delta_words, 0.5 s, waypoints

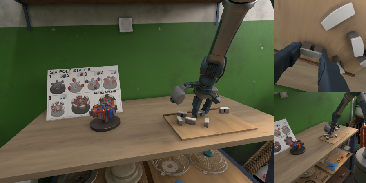R 274 308 665, -8 94 34, -97 0 -23, 43. Base. Camera 344, -1 27 96, 100 5 0

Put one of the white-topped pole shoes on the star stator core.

R up 60 tipaway 0 close 10 B500500500
